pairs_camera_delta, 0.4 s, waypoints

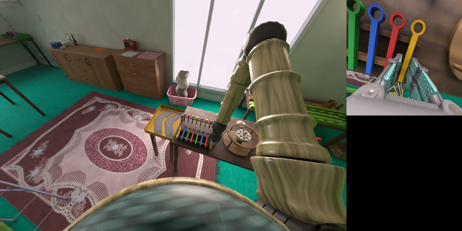R 304 222 931, 0 69 73, 94 26 -24, 22. Base. Head -8 46. Camera 870, 0 -69 -72

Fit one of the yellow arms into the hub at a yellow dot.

position x=-1 y=-4 z=-3 rotation rx=+0.2 ry=+0.0 rz=+0.0 grip=-22 | base forward=+0 left=+0 turn_left=+0.0 | head pan=+0.1 tilt=+0.0
